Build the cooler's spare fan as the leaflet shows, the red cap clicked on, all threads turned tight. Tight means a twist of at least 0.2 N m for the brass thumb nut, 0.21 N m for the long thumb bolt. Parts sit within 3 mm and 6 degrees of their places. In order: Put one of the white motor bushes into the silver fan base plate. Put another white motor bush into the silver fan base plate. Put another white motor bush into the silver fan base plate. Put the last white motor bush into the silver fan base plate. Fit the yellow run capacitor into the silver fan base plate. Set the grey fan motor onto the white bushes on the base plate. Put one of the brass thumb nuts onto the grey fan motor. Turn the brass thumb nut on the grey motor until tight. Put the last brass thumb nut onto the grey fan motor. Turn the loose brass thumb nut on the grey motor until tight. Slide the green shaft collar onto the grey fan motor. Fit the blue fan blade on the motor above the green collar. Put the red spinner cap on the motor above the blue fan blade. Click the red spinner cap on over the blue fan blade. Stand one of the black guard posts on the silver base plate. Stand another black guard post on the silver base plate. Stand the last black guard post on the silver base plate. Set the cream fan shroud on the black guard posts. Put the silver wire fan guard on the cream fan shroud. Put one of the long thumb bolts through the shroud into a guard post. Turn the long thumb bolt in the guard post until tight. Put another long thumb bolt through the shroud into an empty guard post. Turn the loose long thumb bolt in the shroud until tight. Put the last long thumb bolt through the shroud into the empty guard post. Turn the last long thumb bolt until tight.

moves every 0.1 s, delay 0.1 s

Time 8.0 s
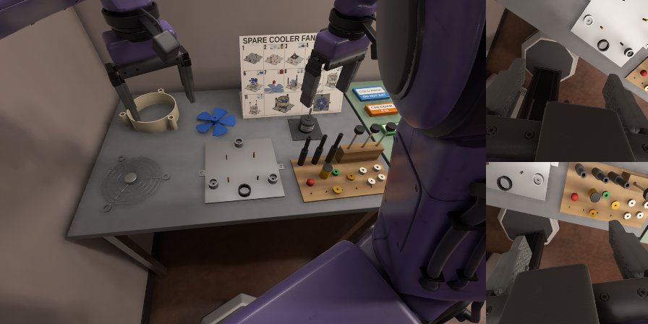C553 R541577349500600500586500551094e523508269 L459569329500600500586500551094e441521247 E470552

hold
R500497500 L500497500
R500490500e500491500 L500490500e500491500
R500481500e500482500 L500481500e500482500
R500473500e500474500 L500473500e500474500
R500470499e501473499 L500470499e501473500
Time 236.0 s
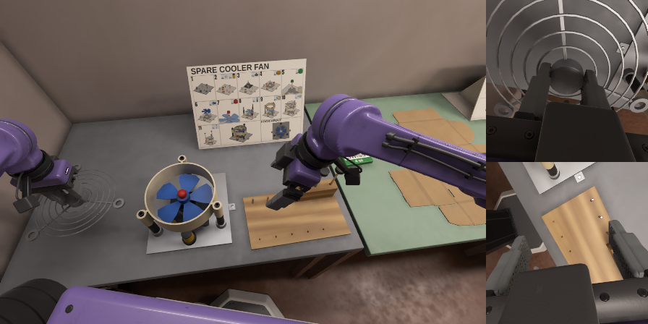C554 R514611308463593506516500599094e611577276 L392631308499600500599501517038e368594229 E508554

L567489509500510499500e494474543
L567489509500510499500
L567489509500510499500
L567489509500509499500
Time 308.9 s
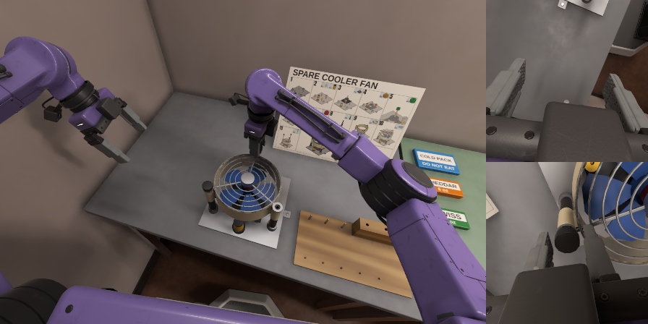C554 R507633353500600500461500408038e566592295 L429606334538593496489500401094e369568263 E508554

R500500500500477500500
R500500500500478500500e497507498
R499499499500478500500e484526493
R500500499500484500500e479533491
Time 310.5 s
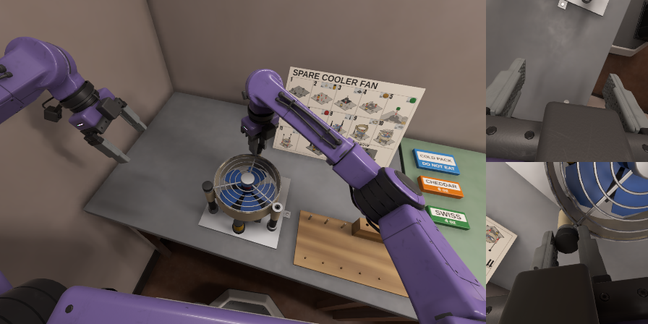C554 R507633353500600500413500450027e565596294 L429607334538593496489500401094e369568263 E508554

R500500499499571500500e504491502
R500500499499571500500
R500500499500571500500e504489502
R500500499500570500500e504489502
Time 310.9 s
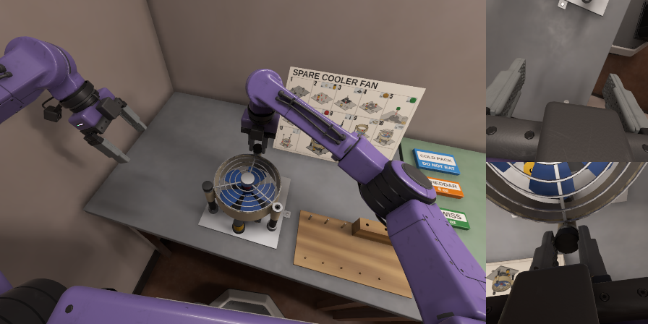C554 R507633353500600500406500535027e567591295 L429606334538593496489500401094e369568263 E508554

R500500499500570500500
R500500500500570500500e502488502
R500500500500570500500
R500500500500570500500e504488500
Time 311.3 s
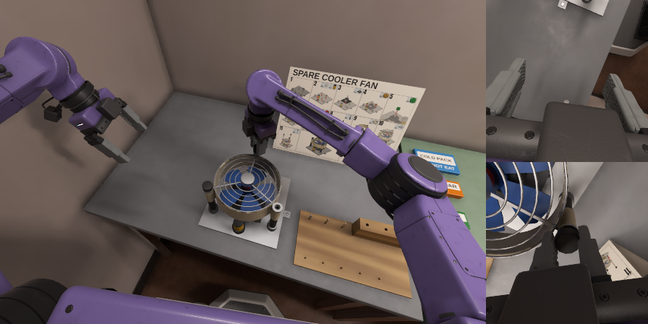C554 R507633353500600500466500594027e569587296 L429607334538593496489500401094e369568263 E508554

R500500499500571500500
R500500499500571500500e502489501
R500500499500571500500
R500500499500570500500e500489501
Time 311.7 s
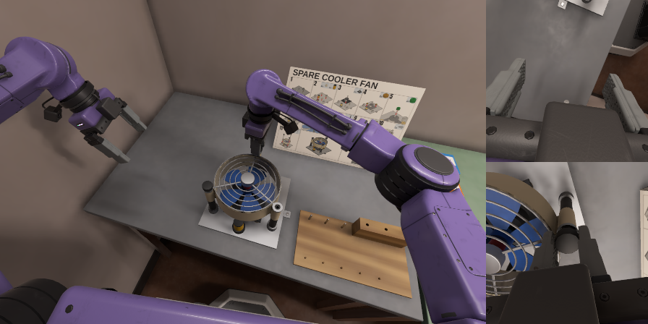C554 R507633353500600500550500586027e570582296 L429607334538593496489500401094e369568263 E508554

R500500499500570500500
R500500499500570500500e501486500
R500500499500570500500
R500500499500570500500e499486500
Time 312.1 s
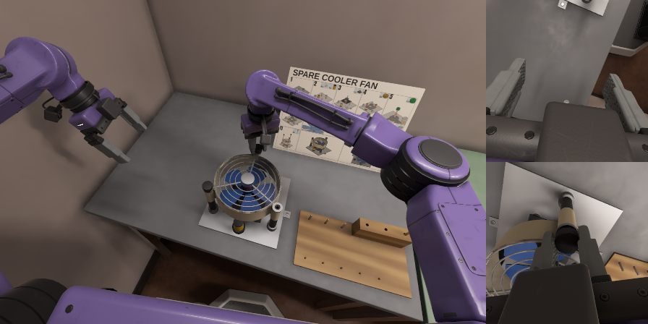C554 R507634353500600500598500518027e570577297 L429607334538593496489500401094e369568263 E508554

R500500499500570500500
R500500499500570500500e499486499
R500500499500570500500
R500500499500569500500e498487499
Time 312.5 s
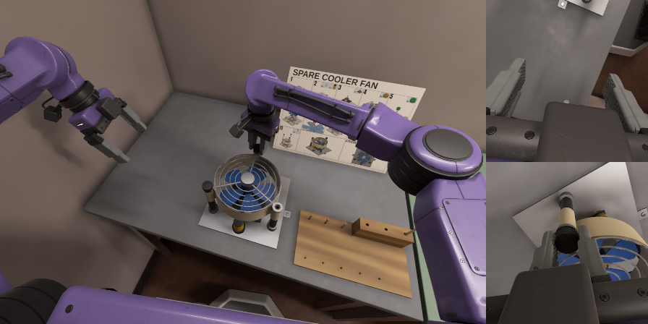C554 R507633353500600500577500436027e569571297 L429606334538593496489500401094e369568263 E508554

R500500499500560500500
R500500499500549500500e495481498
R499500498500541500500e486466496
R500500499500533500500e480458493
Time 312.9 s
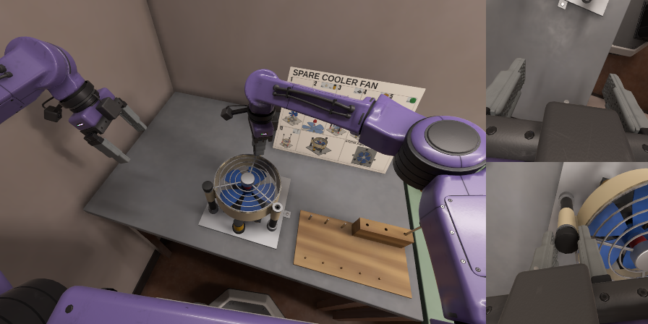C554 R507634353500600500512500401027e568566296 L429607334538593496489500401094e369568263 E508554

R500500499500520500500
R500500499500508499500
hold
hold
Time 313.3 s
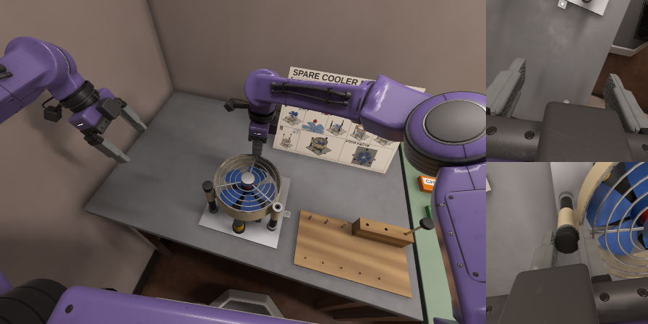C554 R508633353500600500481500402027e563555295 L429607334538593496489500401094e369568263 E508554

hold
R500500499500475500511e498497499
R500500499500451500500
R501499500500433500500
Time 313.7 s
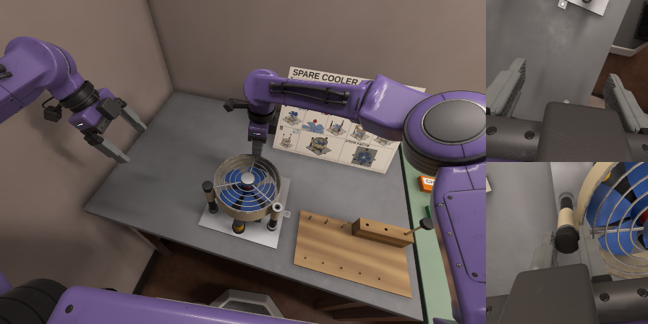C554 R507634353500600499487500401039e562555294 L429606334538593496489500401094e369568263 E508554

R501500500500430500500e512516503
R501500501500430500500
R500501500500430500500e510520504
R500500500500430500500
